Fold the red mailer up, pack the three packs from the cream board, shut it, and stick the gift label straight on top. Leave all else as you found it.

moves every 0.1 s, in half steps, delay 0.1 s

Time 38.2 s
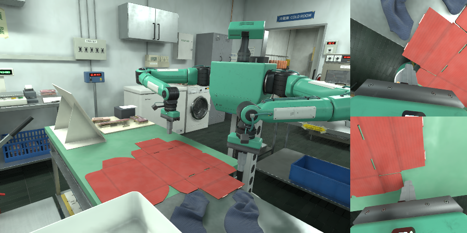C515 R497595518500600500437500577000e450524598 L565593424500600500419500558000e658527420

L501504548500546500500
hold
hold
L502500502500500500500
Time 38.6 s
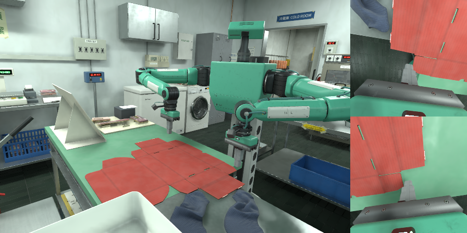C515 R497595518500600500437500577000e450524598 L565594432500600500438500578000e657528420

L502500502
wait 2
L502498502
hold
L502496502
hold
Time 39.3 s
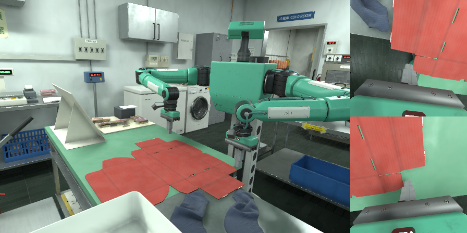C515 R497595518500600500437500577000e450524598 L565594432500600500438500579000e657528420

hold
hold
R508528499498502500500 L501526504
R514554496 L501552508e486516500
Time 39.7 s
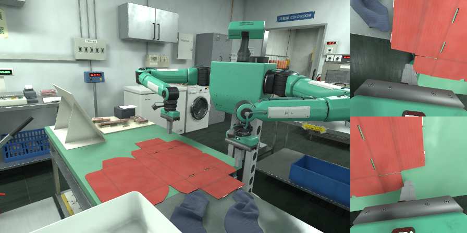C515 R497595518500600500437500577000e450524598 L565594432500600500438500578000e657528420

R512552496500502500500 L499552508e484516500
R507530495 L497530506500500500500
R509512493 L495512511
R511504492 L494504513
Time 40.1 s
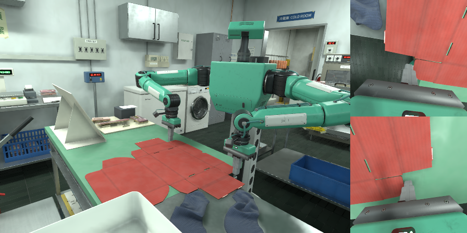C515 R499604517500600500438500578000e451529595 L565603434500600500438500578000e656531420

R507502493 L493498509
R504500497 L497498506500500500500
R504492497 L497490506
R502486500 L497484508
